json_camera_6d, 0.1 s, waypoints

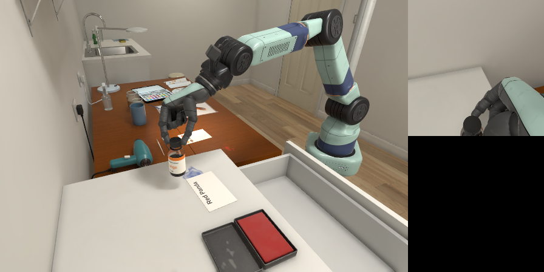R -67 6 553, -9 99 -9, -98 -7 18, 13, tips 14 27 124, 15 64 125, 7 45 62, -10 43 55, -22 42 51. Camera 1357, -1 -87 -49
{"arm": {"position": [-0.067, 0.006, 0.553], "rotation": [-0.170, -0.100, -0.980, -0.981, -0.074, 0.178], "gripper": 0.013, "thumb": [0.014, 0.027, 0.124], "index": [0.015, 0.064, 0.125], "middle": [0.007, 0.045, 0.062], "ring": [-0.010, 0.043, 0.055], "little": [-0.022, 0.042, 0.051]}}

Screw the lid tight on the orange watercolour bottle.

{"arm": {"position": [-0.051, -0.003, 0.565], "rotation": [0.064, -0.101, -0.993, -0.996, 0.061, -0.070], "gripper": 0.000, "thumb": [0.015, 0.035, 0.122], "index": [0.016, 0.056, 0.123], "middle": [0.007, 0.044, 0.063], "ring": [-0.010, 0.043, 0.055], "little": [-0.022, 0.042, 0.051]}}
